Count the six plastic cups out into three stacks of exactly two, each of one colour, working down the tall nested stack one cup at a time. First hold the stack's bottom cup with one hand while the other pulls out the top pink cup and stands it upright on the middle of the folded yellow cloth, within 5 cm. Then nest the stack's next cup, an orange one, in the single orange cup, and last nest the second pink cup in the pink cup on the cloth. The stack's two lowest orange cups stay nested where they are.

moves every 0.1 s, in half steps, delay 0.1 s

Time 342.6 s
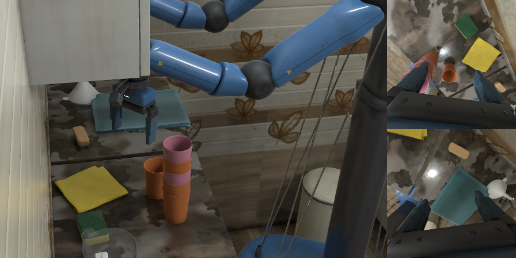C531 R445695667496600499416497553094e521663684 L469693561498600499416498554094e544661578

hold
R510498481497498501500 L509506484506496502500
R527498453493496506500 L523516462513488505500
R541496428492496509500 L534522445520482509500
R549494410490496509500 L541526435524478510500
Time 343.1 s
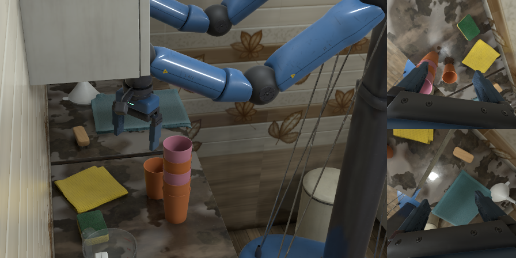C531 R449695660494600496415497552094e523666682 L472696556495600506413493549094e546664575

R551494405489494511500 L543528436526478511500
R551496406489494511500 L540530443526478511500
R552496409487494510500 L537530453526476511500
R550496408487494510500 L536528461524476510500
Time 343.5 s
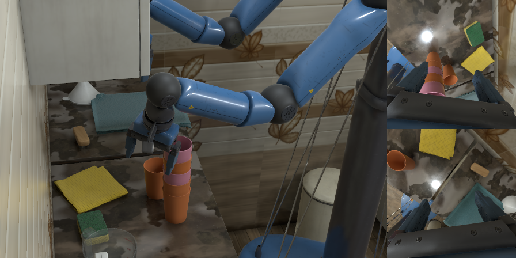C531 R460694639486598487413494549094e532673676 L481702542484596523407477530094e556670565

R550496408487494510500 L535526465524478510500
R552494409487494510500 L533526468526478511500
R553496407486494507500 L533528473526478511500
R553494405485492505500 L533528479526478511500
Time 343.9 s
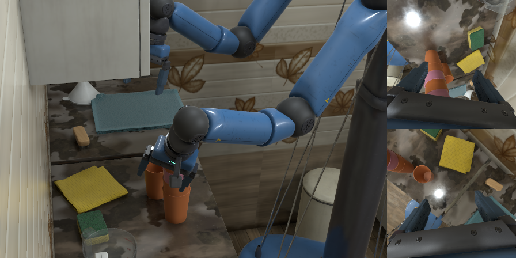C531 R471693619479595477411492545094e541677669 L488708535471588538406466508094e566676560

R553496405484492502500 L531526487526476511500
R553494407482494501500 L529526493524476510500
R552494409482494501500 L527526498525478508500
R553494407481492503500 L524524504525478508500
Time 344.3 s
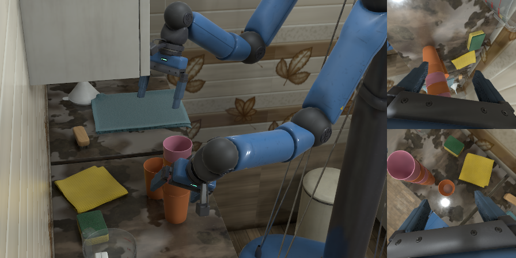C531 R483692597479591465409495542094e547679664 L495715532457577547410459484094e576682559

R553494407481492503500 L523522508525476506500
R553494407484494502500 L520520509525474506500
R549494416486494503500 L519518510524474506500
R540496432487494501500 L518518514524476506500
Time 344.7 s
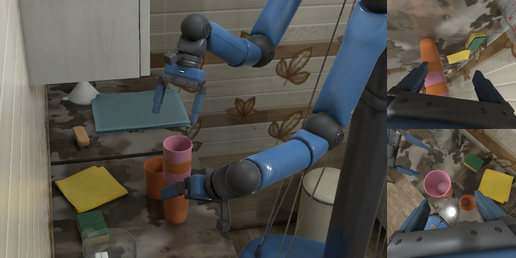C531 R495691577480586453407498537094e553679658 L500719534443564551418460460094e585687562

R524496458491496501500 L518518519524476506500
R509498484 L517518520524474506500
L516520524524474504500
L516520529526474505500
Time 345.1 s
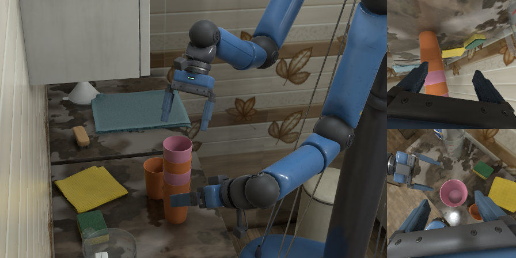C531 R499690569480583448406500535094e555678655 L504724538431552550429467438094e594693569

L515518530525474506500
L517518531524476506500
L517520536524476506500
L514520539524474506500
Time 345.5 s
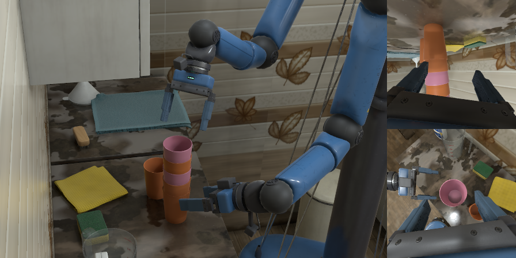C531 R499690569480583448406500535094e555679655 L507728544420540545444478420094e603697579

L514520543524474506500
L514518545525476506500
L514518545524476506500
L512518544522476505500
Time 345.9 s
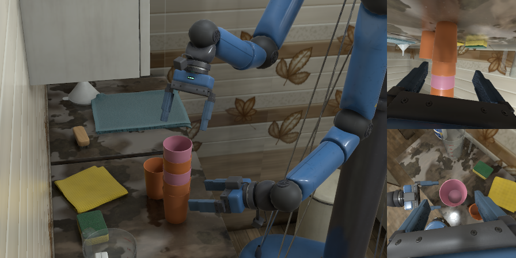C531 R499690569480583448406500535094e555679655 L510732554411529534462492408094e613699592

L510514533516484504500
hold
hold
L500500500500500500500
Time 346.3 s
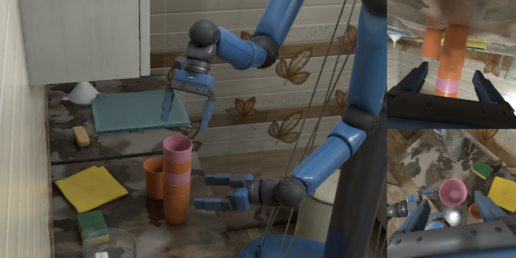C531 R499690569480583448406500535094e555679655 L512735559407524528471500404094e619699599

L500500500
hold
hold
R500496500e499504497 Le502508501
R500496500e495510496 L500498500e503516503
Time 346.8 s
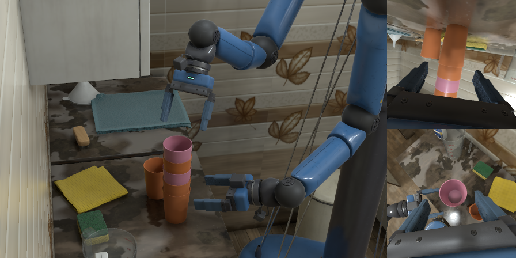C531 R499690569480583448406500535094e555679655 L512735559407524528471500404094e619699599

Re494516493 Le505522504
Re494518493 L500498500e505526504
Re493522491 Le505530504
Re491524490 Le505536504
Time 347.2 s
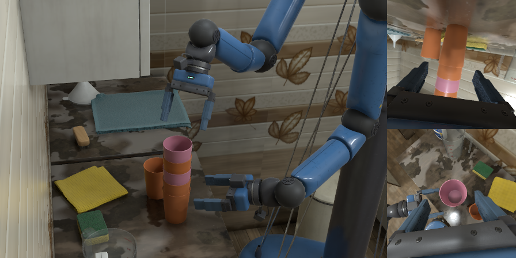C531 R499690569480583448406500535094e554682654 L512735559407524528471500404094e620703600

Re490524487 Le505538504
Re490524487 Le503538503
Re490524487 Le503538503
Re490524487 Le501540503
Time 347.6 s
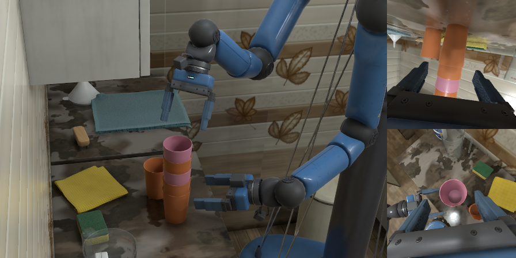C531 R499690569480583448406500535094e552687651 L512735559407524528471500404094e621712601

Re490522487 Le500538500
R500500500e491520490 Le500534500
Re493516491 L500500500e500528500
Re494512493 Le500522500
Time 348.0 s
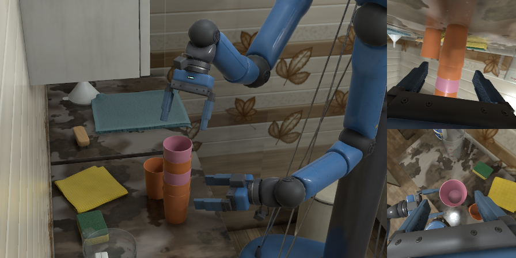C531 R499690569480583448406500535094e550692648 L512734559407524528471500404094e621720601

Re495510496 Le498516499
hold
hold
hold
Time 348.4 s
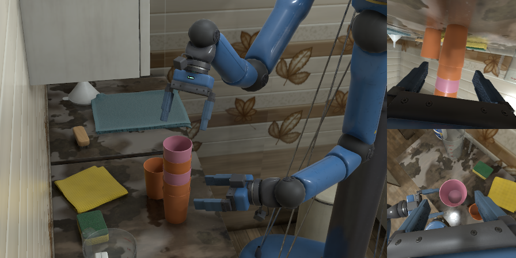C531 R499690569480583448406500535094e549694647 L512735559407524528471500404094e621724601

hold
R496520490 L472510510
R491540481 L445518518
R487548475500502500500 L432524521
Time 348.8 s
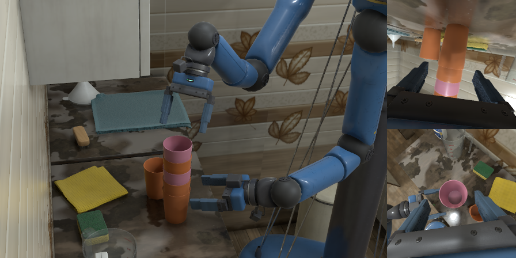C531 R498693568480583448406500535094e549694647 L508736561407524528471500404094e621724600

R485548474498502499500 L431524519
R489544476 L436522518
R491536481 L445518518
R496520490 L469510513
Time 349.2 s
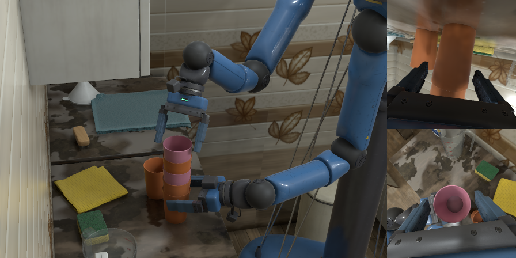C531 R495703562480583448407501536094e550695647 L493741565407524528471500404094e614724594

R501506498
R502500501
R502498501500500500460 L503500499500500500460
R500500500500500500460 L500500500500500500460
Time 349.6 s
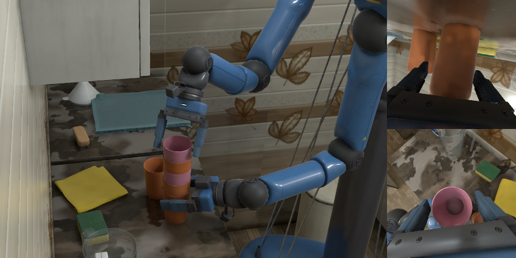C531 R495705561480583448407500536094e550695647 L491742566407524528471500404094e612724593

R500500500500500500460 L498500499500500500460
hold
R500500500500500500460
R500500500500500500460 L502498501500500500460
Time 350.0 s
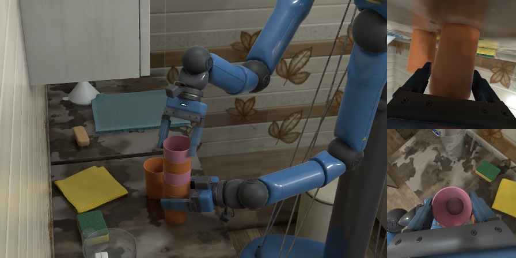C531 R495705561480583448407500536073e550695647 L490742566407524528471500404076e612724593

R500500500500500500490 L502498501500500500490
R500500500500500500490 L502498501500500500490
R499500502500500500490 L500498500500500500490
hold
hold
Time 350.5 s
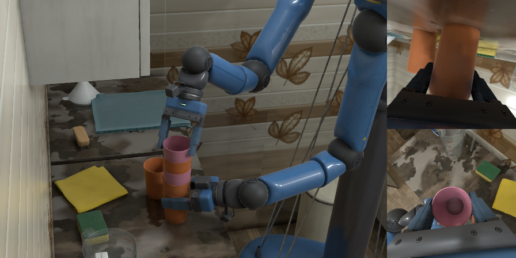C531 R495705561480583447407501536072e550694647 L490742566407525528471500404075e612724593

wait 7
R500498500
R500494500
R500492500
R502490501 L502498501
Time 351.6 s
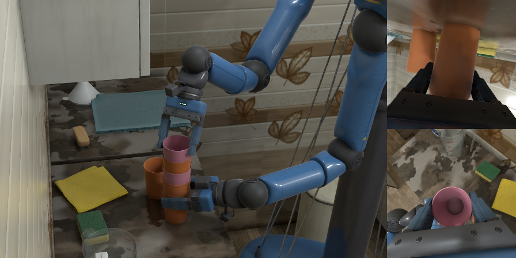C531 R495704561480583447407501536072e550694647 L490742566407524528471500404075e612724593

R502490501
hold
hold
hold
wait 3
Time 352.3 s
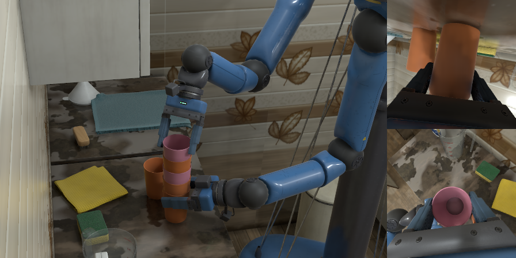C531 R495704561480583448407501536072e550694647 L490741566407524528471500404075e612724593

hold
hold
hold
hold
hold
hold
hold
R502494501
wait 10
R501494503
hold
hold
hold
hold
hold
hold
hold
hold
hold
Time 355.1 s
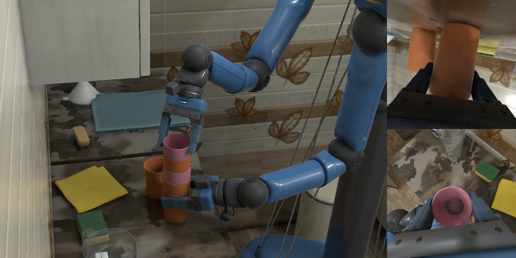C531 R495703561480583448407501536072e550694647 L490741565407524527472500404075e612724593

hold
hold
hold
hold
R502494501
hold
hold
hold
hold
hold
hold
hold
hold
hold
hold
hold
hold
hold
R501494503
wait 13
R502494501
hold
hold
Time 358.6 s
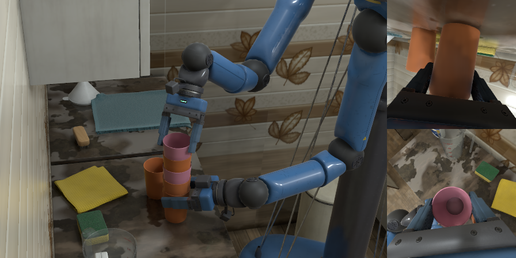C531 R495703561480583448407501537072e550694647 L490741565407524527472500404075e612724593

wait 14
R502494501
hold
hold
hold
hold
hold
hold
hold
hold
hold
hold
hold
hold
R501494503
hold
hold
hold
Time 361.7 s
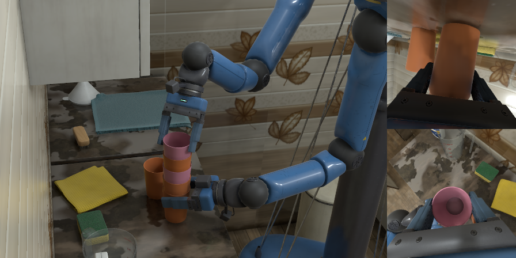C531 R495702561480583448407501537072e550693646 L490741565407524527472500404075e612724593

hold
hold
hold
hold
hold
hold
hold
hold
hold
hold
hold
R502494501
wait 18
R502494501
hold
hold
hold
hold
hold
hold
hold
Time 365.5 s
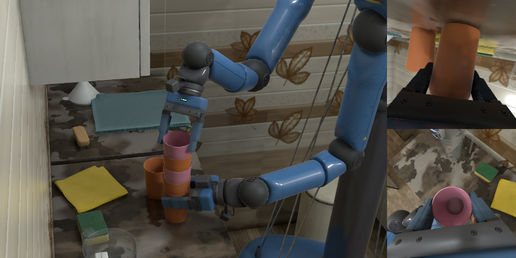C531 R495701561480583448407501537072e550693646 L490741565407524526473500404075e612724593

hold
hold
hold
hold
hold
hold
hold
hold
hold
R501494503
hold
hold
R502496501
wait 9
R502494501
hold
hold
hold
hold
hold
hold
hold
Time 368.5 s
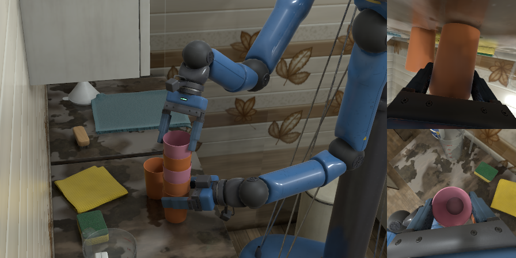C531 R495701561479583448407501538072e549693646 L490741565406524526473500404075e613724593

hold
hold
hold
hold
hold
hold
hold
hold
hold
hold
hold
R502494501
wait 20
R501494503
hold
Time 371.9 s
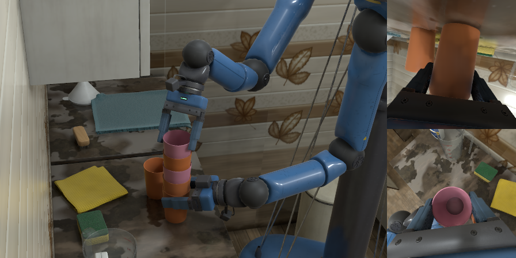C531 R495701561479583448407501538072e549693646 L490741565406524526474500404075e613724593

hold
R502496501
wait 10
R502494501
hold
hold
hold
hold
hold
hold
hold
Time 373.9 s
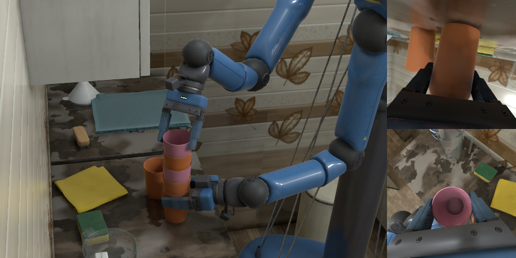C531 R495700561479583448408501538072e549693646 L490741565406524525474500404075e613724593

hold
hold
hold
hold
hold
hold
hold
hold
hold
hold
hold
hold
R502496501
hold
hold
hold
hold
R502494501
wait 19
R502496501
hold
hold
R502494501
hold
hold
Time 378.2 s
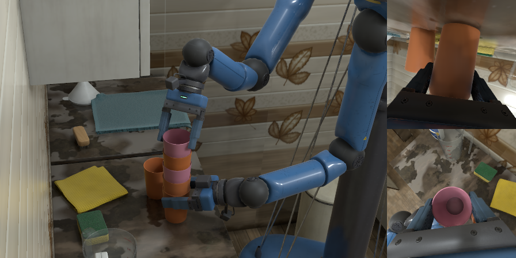C531 R495700561479583448408501538072e549692646 L490741565406524525474500403075e613724593

hold
hold
hold
hold
hold
hold
hold
hold
hold
hold
hold
hold
hold
hold
hold
hold
hold
R502494501
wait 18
R502494501
hold
hold
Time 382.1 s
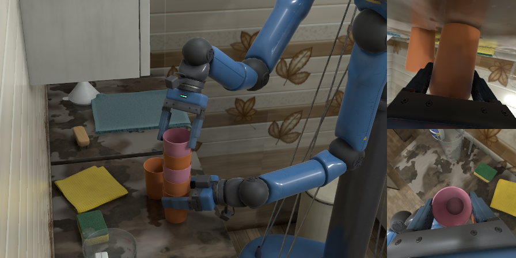C531 R495699561479583448408501538072e549692645 L490741565406524525474500404075e613724593

hold
hold
hold
hold
hold
hold
hold
hold
hold
hold
hold
hold
hold
hold
hold
hold
hold
hold
R502494501
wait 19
R502494501
hold
hold
hold
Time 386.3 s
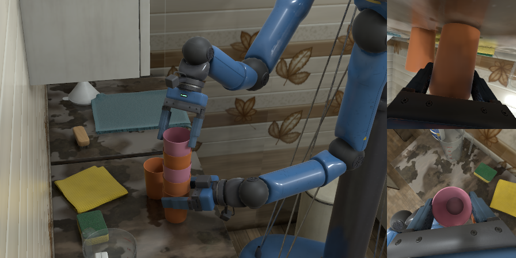C531 R495698561480583448407501538072e549692645 L490741565406524526473500404075e613724593

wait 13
R501494503
hold
hold
hold
hold
hold
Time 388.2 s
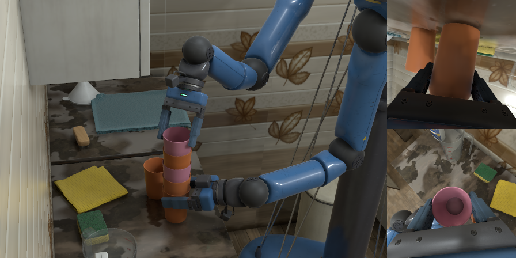C531 R495698561480583448407501538072e549692645 L490741565407524526473500404075e613724593

hold
hold
hold
hold
hold
hold
hold
hold
hold
hold
hold
hold
hold
hold
R502494501
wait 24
R502494501
hold
hold
hold
hold
hold
hold
hold
hold
hold
hold
hold
hold
hold
hold
hold
hold
hold
hold
hold
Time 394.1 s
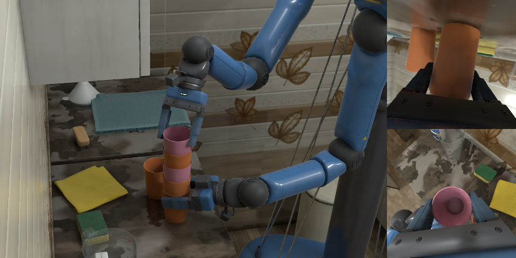C531 R495698561480583448407501537072e549692645 L490741565407524527473500404075e612724593

hold
hold
hold
hold
hold
hold
R502494501
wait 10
R502500501
R501504503 L501504503500504500519
hold
hold
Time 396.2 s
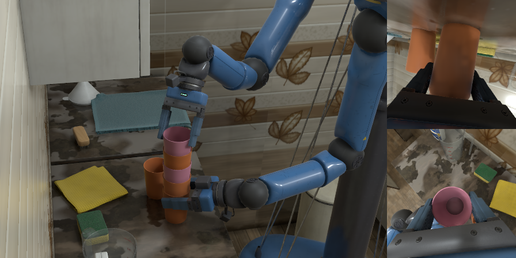C531 R495698561480583448407501537072e549692645 L490742565407524527472500404076e612724593

R500500500 L502498501
R500500500 L502494501
L500472500502500505500
L499446502503500512500
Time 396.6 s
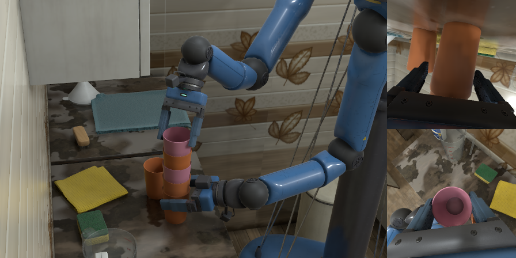C531 R495698561480583448407501536072e548692645 L490740566407524528471500404094e612724593

L501426503506500518500
L500414500507500520500
L500410500506500522500
L500414500506500522500
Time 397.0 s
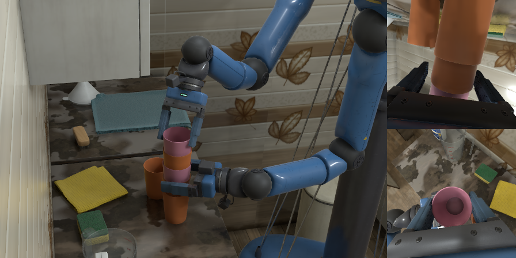C531 R495698561480583448407500536072e549692645 L490724566405510529471500404094e613724593

L500428500506500518500
L500444500505500513500
L500468500503500508500
hold
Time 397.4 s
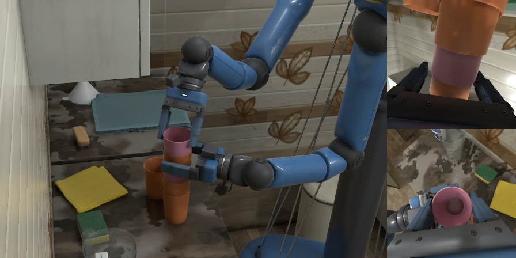C531 R495698561480583448407501536072e549692645 L490709566404497529471500404094e612724593

hold
L502500501500500500463
hold
hold
hold
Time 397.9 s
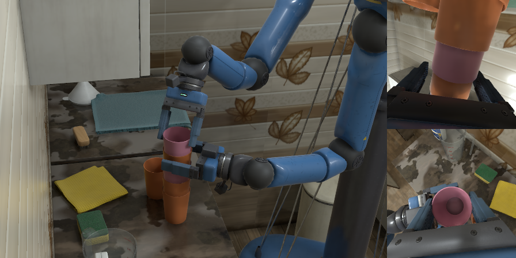C531 R495698561480583448407501536072e549692645 L490709566404497529471500404094e612724593

hold
hold
L499500502
hold
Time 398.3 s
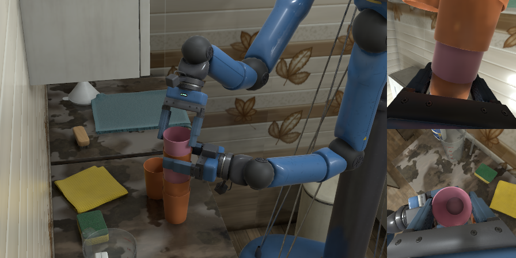C531 R495698561480583448407500536072e549692645 L490709566404497529471500404074e612724593

hold
hold
R500496500
R500494500
R500490500
R500486500
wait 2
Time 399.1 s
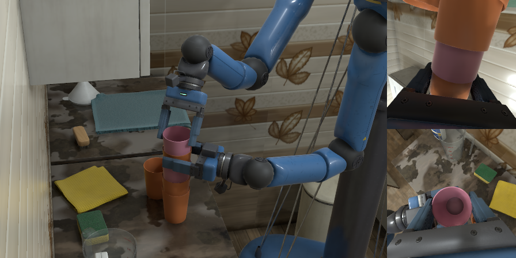C531 R495698561480583448407500536072e548691645 L490709566404496529471500404074e612724593

hold
hold
hold
hold
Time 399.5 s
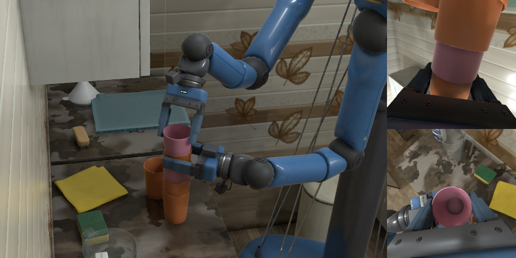C531 R495696561480583448407501536072e548691645 L490709566404497529471500404074e612724593

R502502501 L500500500500500500520
R502506501 L500506500
L500528500499500493500
L500558500495500485500
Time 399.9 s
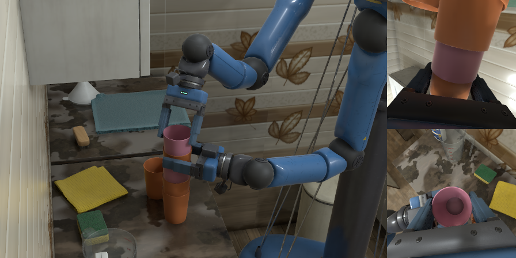C531 R495697561480583447407500536072e548691645 L490709566404496529471500404074e612724593

L500590500495500481500
L497584497493500480500
L500588500494500478500
L502582501493500480500
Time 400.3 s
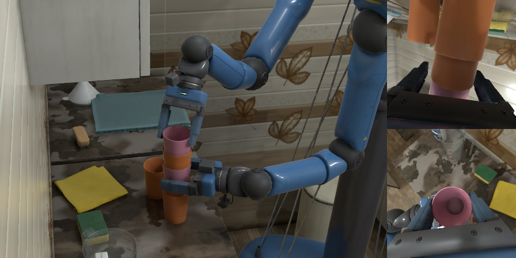C531 R495697561480583448407501536072e548691645 L490727565405512529471500404094e613724593

L502570501494500482500
L502552501495500487500
L502528501
L500510500499500497500
